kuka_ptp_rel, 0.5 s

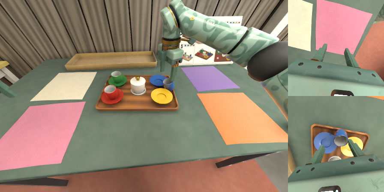R joints 120 24 -83 74 -138 134 -107, 648 -157 100, 0 -7 -100, -95 -30 3, 75. L joints 135 74 -87 112 161 -142 7, 481 381 147, 2 0 -100, -100 0 -2, 56. Torso joints 107. Base. Head -6 46. Camera 265 -8 355, 69 -7 -72, -10 -100 0

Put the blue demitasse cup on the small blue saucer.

R: PTP_REL {A1 1.28, A2 1.00, A3 -2.34, A4 2.57, A5 1.61, A6 0.06, A7 19.66}
